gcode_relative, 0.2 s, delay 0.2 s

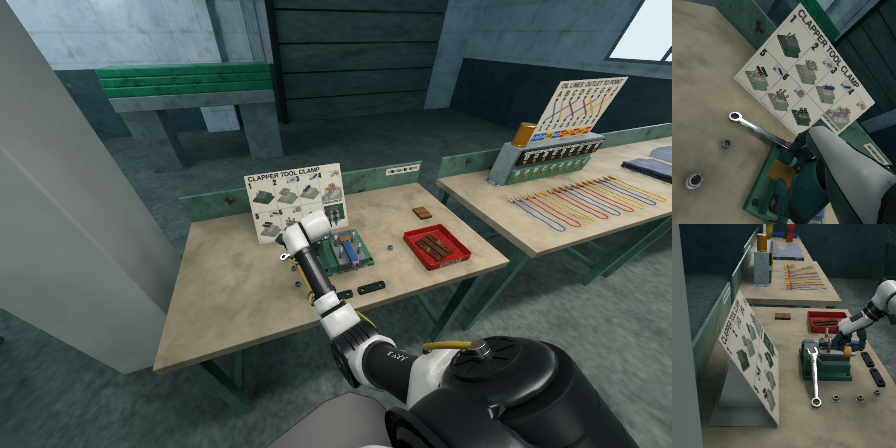R 575 -281 982, -3 -12 -99, 97 -25 0, 12, tips 18 26 107, 18 62 109, 6 45 63, -10 42 56, -22 40 51. Base. Camera 64 -49 1568, 65 -41 -65, -53 -85 0

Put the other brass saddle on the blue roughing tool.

G91 G1 X-17.1 Y-35.6 Z-2.0 A-1.8 B0.4 C-0.3 S0.0
